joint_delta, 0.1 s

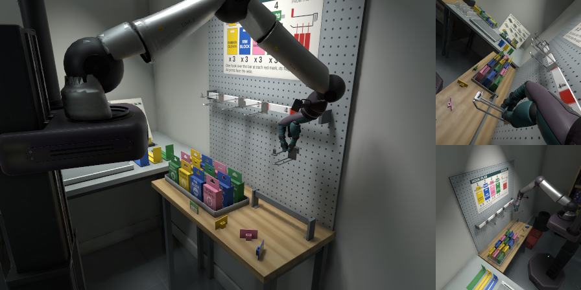R joints -4 66 -16 64 54 76 -136, 610 75 306, 1 5 -100, -27 96 4, 0, tips 14 39 125, 24 52 126, 6 55 125, -10 42 56, -22 42 51. Torso joints 913. Base. Camera 84 -668 606, 34 89 -31, 93 -35 0

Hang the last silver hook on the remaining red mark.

R469422485521493540556500t502511497i498494498m500496498r500499501l501499500 B500500500
